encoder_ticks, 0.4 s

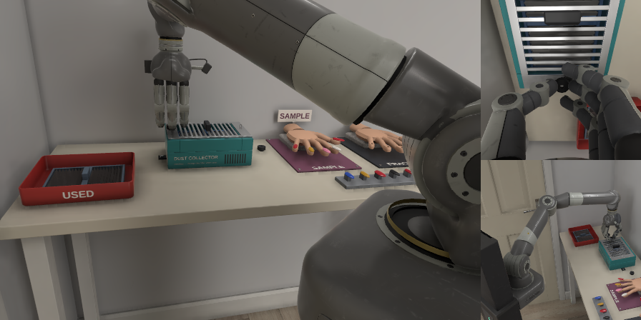R joints -23 63 -71 68 27 101 148, 726 -122 110, 1 0 -100, -79 62 -1, 16, tips 0 -17 174, 30 10 175, 0 22 179, -30 10 175. Torso joints 634. Base. Camera 31 415 347, 60 -71 -37, -75 -66 6
1788,2767,1235,2822,2354,3202,3726,16,0,-17,174,30,10,175,0,22,179,-30,10,175,634,0,0,2048

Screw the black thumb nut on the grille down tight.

1780,2795,1193,2819,2382,3237,3892,2,0,-19,175,30,17,178,0,14,177,-30,17,177,633,0,0,2048
